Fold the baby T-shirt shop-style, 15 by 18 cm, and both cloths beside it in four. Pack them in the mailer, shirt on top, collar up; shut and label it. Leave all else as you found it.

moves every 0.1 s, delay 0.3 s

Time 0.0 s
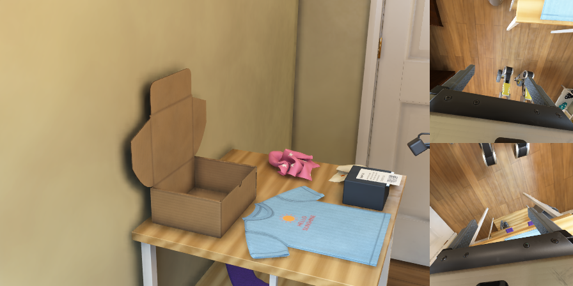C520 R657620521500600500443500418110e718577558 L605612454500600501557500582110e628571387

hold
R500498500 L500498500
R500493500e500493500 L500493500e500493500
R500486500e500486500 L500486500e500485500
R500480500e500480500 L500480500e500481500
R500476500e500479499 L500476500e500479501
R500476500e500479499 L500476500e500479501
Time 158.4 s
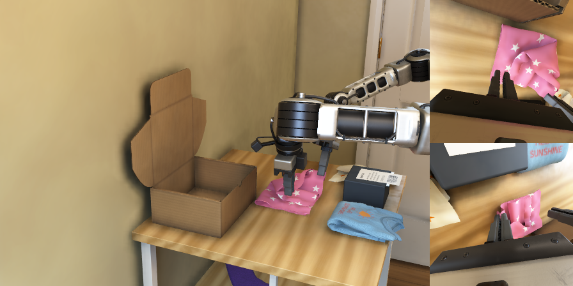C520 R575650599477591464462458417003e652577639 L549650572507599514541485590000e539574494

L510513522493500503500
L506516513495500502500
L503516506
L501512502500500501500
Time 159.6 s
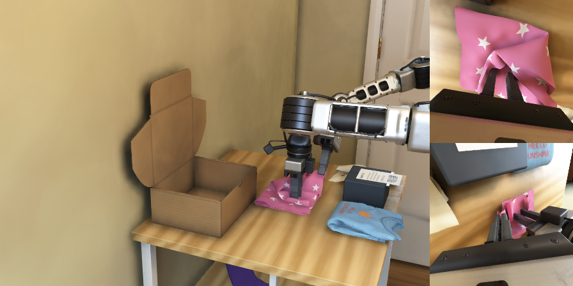C520 R575650600474585454465447423003e657583641 L555661586499600500541501591032e545580520

R500500500 L497501494499500500510
L497501494
L498501495500500500510
L498501494
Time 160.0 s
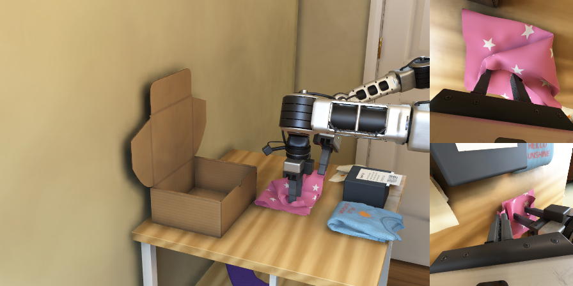C520 R575650600474585454465447423003e657583641 L554661584499600500541501591052e544579518

L498501494500500500510
L497501494
L498501495
hold
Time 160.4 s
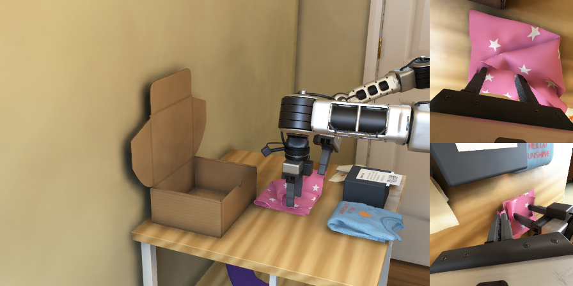C520 R575650600474585454465447423003e657583641 L553661581499600500541501591071e543579516

L499501499
hold
hold
L500491499501500499490
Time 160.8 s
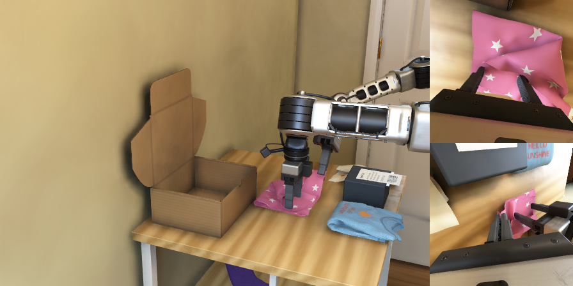C520 R575650600474585454465447423003e657583641 L552661580499600500542501591072e543579514

L499481498503500498490
L496474492506500497490
R500500500501500500500 L492472484508500496483
R499498498503500499500 L488476474509500496500
R498496496506500498500 L485481467509500496500e497494446
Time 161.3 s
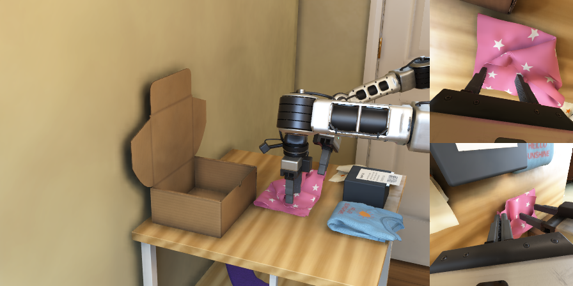C520 R575650601474585454465447423003e657583641 L552656579501600503541497591062e542577512

R496495493510500496500 L484486465507500496500e501495449
R495494490512500494500 L485489465504500497495
R494495489514500493500 L485491464502500498500
R494497490514500494500 L485492463502500499500
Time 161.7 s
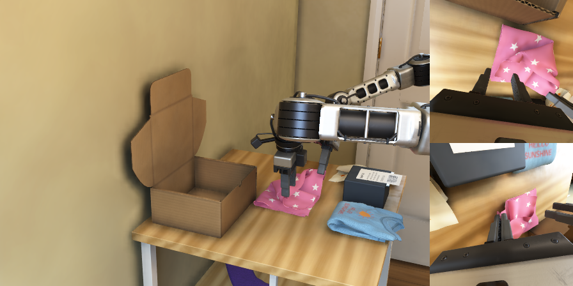C520 R575649599475588460463453420003e656581641 L546646566507598516541482590045e539573491

R494499489514500495500 L485493461502500499500
R493501487515500495500 L486495462502500499496
R492502485515500495500e470485470 L488498469502500499500
R492502484514500495500e472486468 L492499477502500499500
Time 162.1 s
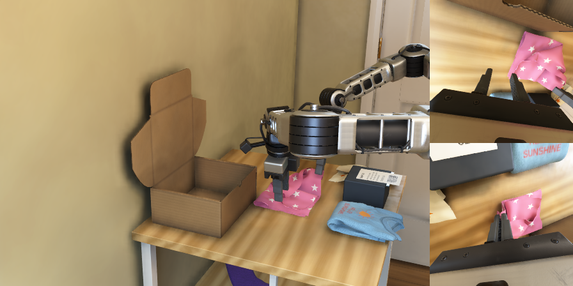C520 R572647595484596479460474412003e645572634 L540642550509597521540477589040e542574471

R492502485514500496500e474490467 L496500488
R493502485515500497500e477494467
R493505485515500498500
R493507485514499499500 L500500500
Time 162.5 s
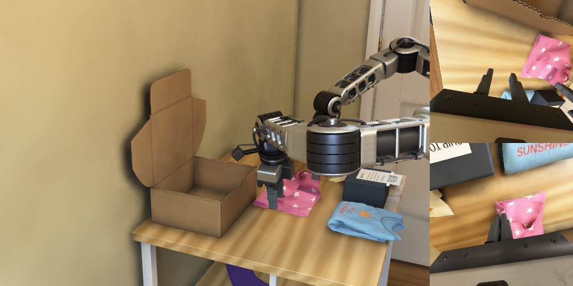C520 R569648588492600500459497409003e633566622 L535641538510596524540474588036e548576457

R494508486514499499500e482508469
R495510487514499498500e484515471
R496513487512499497500e488520475
R497514489509500497500e490524479
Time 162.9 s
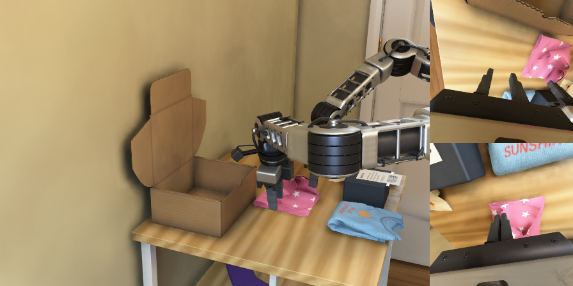C520 R566650582494597522460518410003e624565607 L535641538511597524540474588036e548576456

R497512492506500498500e494526488
R499510495504500498500e496524493
R500506498e498514497
R500502499501500500500
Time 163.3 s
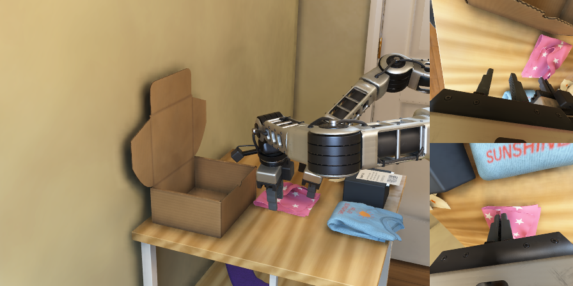C520 R564656576498592538461534414003e618573596 L535641538511597524540474588036e548576456

hold
hold
hold
hold
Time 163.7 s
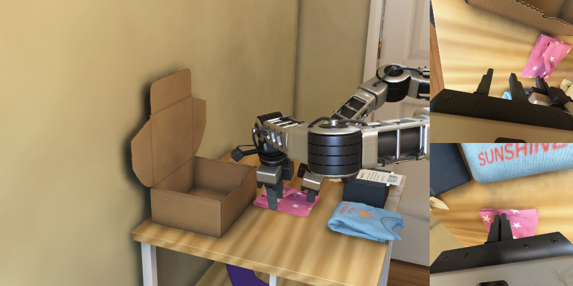C520 R564658576499591541461537416003e617580594 L535641538511597524540474588036e548576456

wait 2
R501499502500500500512
R502498504500500500526e502503506 Le500500500
R501498503499500499500e503507508
R500498501497501499503e502505506
R500496500493501500500e503501511
R500494500489501500497
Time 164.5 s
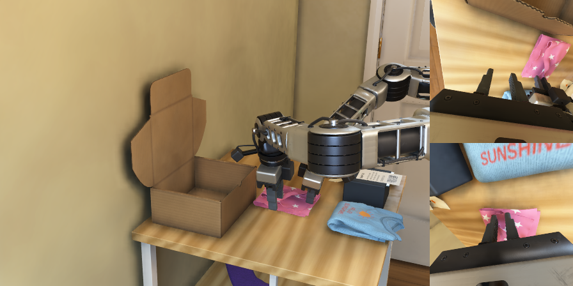C520 R564657576499591541461537416029e617580595 L535641538511597524540474588036e548576456

R500493503486501500500
R501492506484502501491
R502494509484502501500
R503497511485501500500
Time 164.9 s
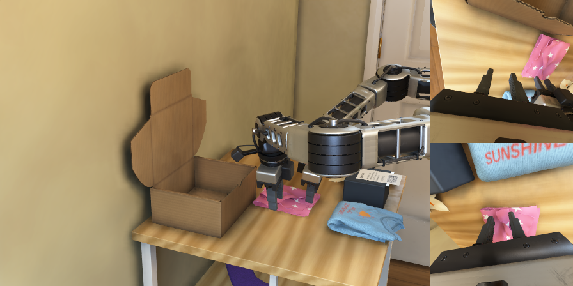C520 R564655577500595531461529413029e619581600 L535641538511597524540474588036e548576456

R502500508491500500500
R501500503497500500500
hold
hold
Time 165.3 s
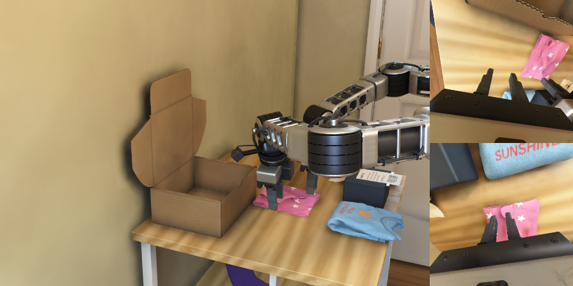C520 R565653580500600508458507409020e625581612 L535641538511597524540474588036e548576456

R499506507497500500487
R499512512495500500480
R500515510495500500500
R501514504
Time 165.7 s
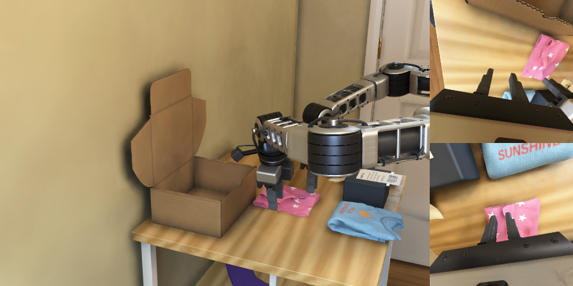C520 R565653581500600505458505409020e626582614 L535641538511597524540474588036e548576456

R501513501499500501500
R500510500500500501512
R499506498
R498502494500500500520
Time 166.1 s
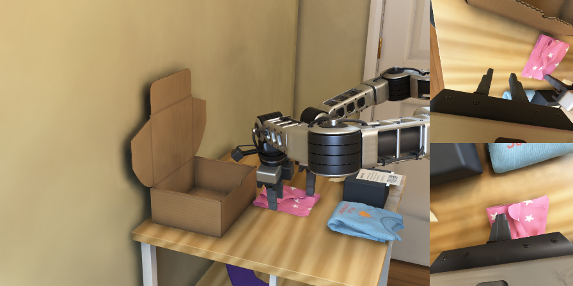C520 R565659585500600499459499409000e628586616 L535641538511597524540474588036e548576456

R497501494
R497501495500500500510
R498501494
R498501494500500500510
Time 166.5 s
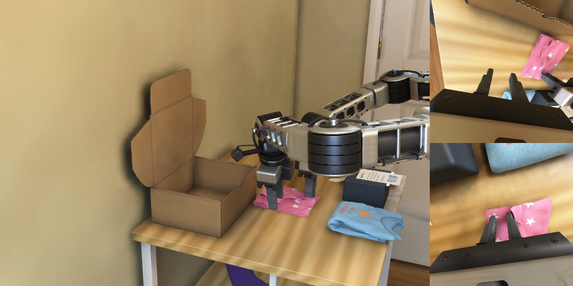C520 R565661584499600499459499409023e627588615 L535641538510597524540474588036e548576456

R498501494
R497501494500500500510
R497501495
R498500495500500500510
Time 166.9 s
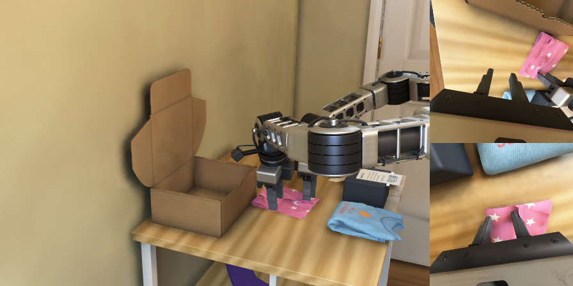C520 R564661581499600499459499409042e626588614 L535641538510597524540474588036e548576456

R498500494
R497501494500500500510
R497501495
R498500495500500500508
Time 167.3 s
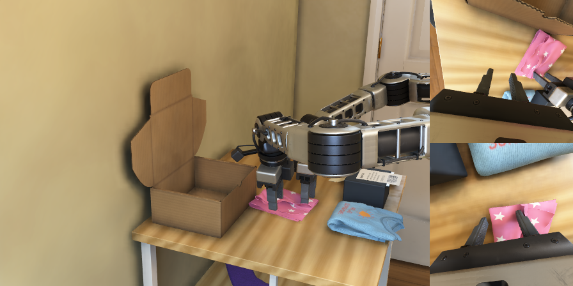C520 R563661579499600499459499409062e625588612 L535641538511597524540474588036e548576456

R498500495
R498500496
R499496498501500500500
R500491500501500499491
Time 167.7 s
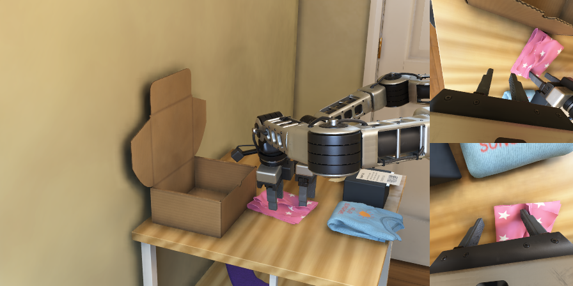C520 R562661577499600499459498409080e624588610 L535641538511597524540474588036e548576456

R500482502
R499476504
R500483503
hold
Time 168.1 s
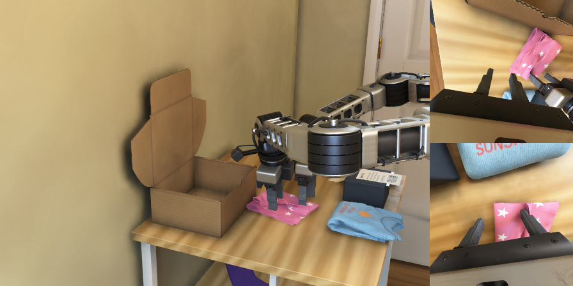C520 R561659576500600499459499409072e623587609 L535641538511597524540474588036e548576456

hold
hold
hold
hold
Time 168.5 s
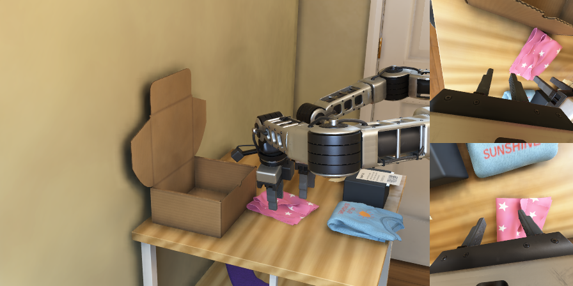C520 R561653577500600499459500409071e624584610 L535641538511597524540474588036e548576456

hold
R504492509501507500493
R508484517501515500487
R510480520500518501500
R510482519499517500494 L500500501
R510483518500517500500 L503500505498501501500
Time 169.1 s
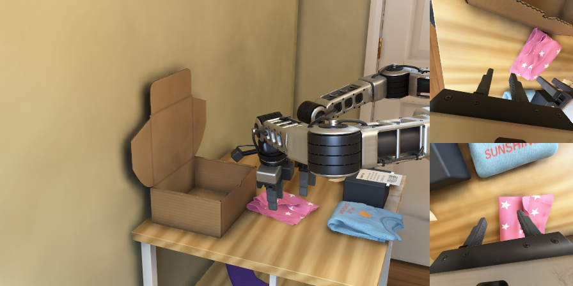C520 R562650579500600500452500412058e624583611 L535641538511597524540474588036e548576456

R510485518500517500494 L508501511497502501500
R511487518500517500500 L513502517496504502500
R511490518500518499494 L516504520494505503500
R511491518500517499500 L517505522494506503500
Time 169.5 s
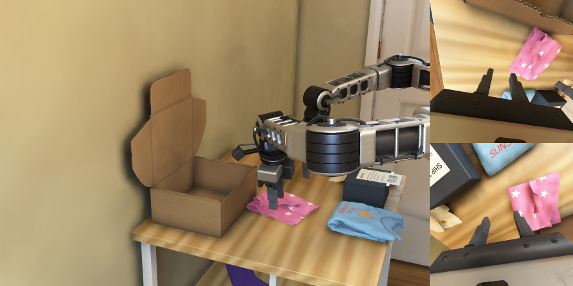C520 R567642587499600500430500428046e630578619 L536641539510597522541476588036e548576457

R511493518500517500497 L517505522494506504500e490492534
R511493518500517500500 L518506521494505504500e492491534
R512493518500517500500 L518507521495505503500
R513494517500517500500 L519509521496505502500
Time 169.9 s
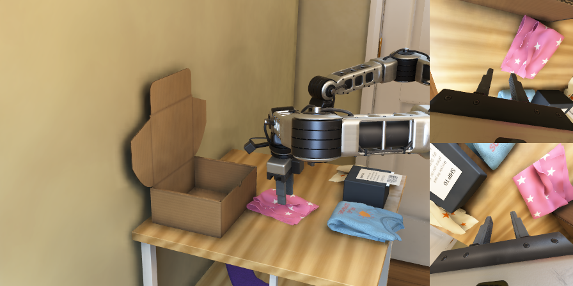C520 R571638596500600500414500449037e635574626 L543643548508599513549485586036e543574469

R513494517500517500500 L521511522496505502500
R513495517500517499500 L521514521497505503500
R514495517500518499500 L519516518497505503500
R514496516500518500500e516492510 L513519511498504502500
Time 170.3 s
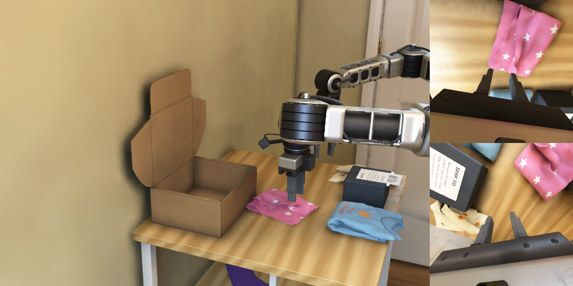C520 R577635603499600500404499473037e642573631 L551647558504600505556494583036e540572484

R514496515500517500500e515493509 L506521505498503501500
R513496514500517500500 L502520501
R513497514500517500500 L500517500500501500489
R513498514500517500500 L498509498
